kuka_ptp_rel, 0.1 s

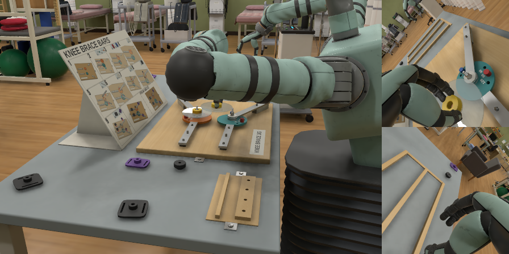R joints 60 125 -53 110 120 -45 24, 493 -480 120, 0 0 -100, 100 0 0, 42, tips 13 12 105, 18 67 105, 3 67 105. L joints 99 75 -67 133 113 -61 23, 421 76 100, 1 0 -100, -25 97 0, 23, tips 13 -23 105, 20 -58 105, 5 -59 105. Torso joints 117. Base. Camera 72 1031 432, 38 -85 -37, -91 -41 -1

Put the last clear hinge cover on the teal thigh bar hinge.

R: GRIP(42.3)
L: PTP_REL {A1 1.58, A2 -3.69, A3 -1.16, A4 -1.29, A5 0.87, A6 0.36, A7 -1.87}
L: GRIP(7.8)
